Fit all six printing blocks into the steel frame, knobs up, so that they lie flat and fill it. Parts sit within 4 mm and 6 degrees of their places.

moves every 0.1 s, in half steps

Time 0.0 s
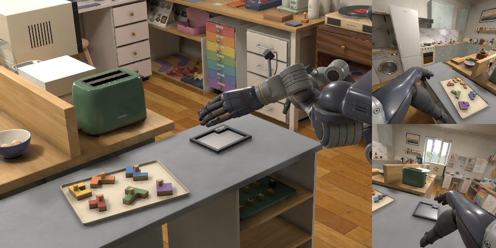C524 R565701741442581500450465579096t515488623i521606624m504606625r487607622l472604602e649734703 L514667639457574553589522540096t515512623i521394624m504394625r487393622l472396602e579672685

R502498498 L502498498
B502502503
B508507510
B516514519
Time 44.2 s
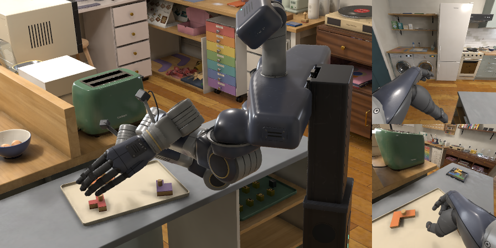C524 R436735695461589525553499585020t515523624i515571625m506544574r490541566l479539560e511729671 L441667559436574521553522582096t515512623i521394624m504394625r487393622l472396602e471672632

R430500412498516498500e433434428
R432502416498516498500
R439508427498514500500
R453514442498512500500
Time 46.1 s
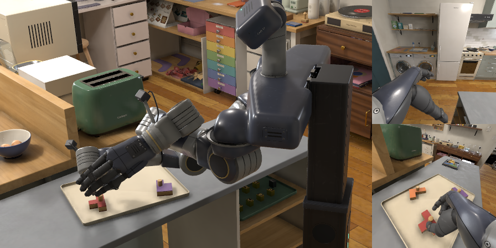C524 R419741673466589529565500576019t515523624i515570626m506544574r490541566l479539560e493706654 L441667559436574522553522582096t515512623i521394624m504394625r487393622l472396602e471672632

R504528504t500505500i500494500
R502526502t500504500i500494500
R502520500t500504500i500494500
R502512500t500504500i500494500
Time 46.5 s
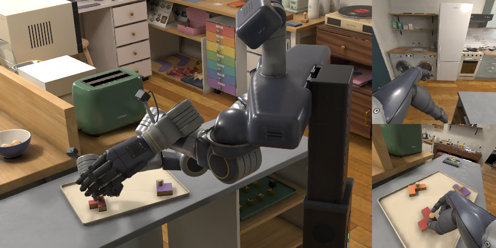C524 R419747674466589529565500576009t515529624i515563626m506544574r490541566l479539560e494707654 L441667559436574522553522582096t515512623i521394624m504394625r487393622l472396602e471672632

R504506500t500504500i501494500
R504502502t500504500i501494500
Rt500501499i500497499
Rt500506498i501494497m500500499r500500499l500500499
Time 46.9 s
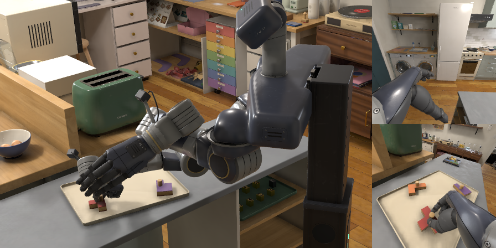C524 R419748674466589529565500576005t515531625i516559626m506544574r490541566l479539560e494708654 L441667559436574522553522582096t515512623i521394624m504394625r487393622l472396602e471672632

Rt501510497i502490496m500500497r500500497l500500497
Rt501511497l501500497
Ri501491497m500500497r500500497
R502490500m500500497r500500497l501501497
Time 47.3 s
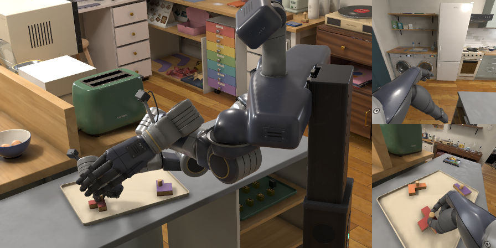C524 R419748674466589529565500576004t515532624i516558625m506544571r490541563l479539557e494708654 L441667559436574522553522582096t515512623i521394624m504394625r487393622l472396602e471672632

R504478500m500500497
R504462500m500500497r500500497
R504448502m500500497r500500497l500500498
R502424504
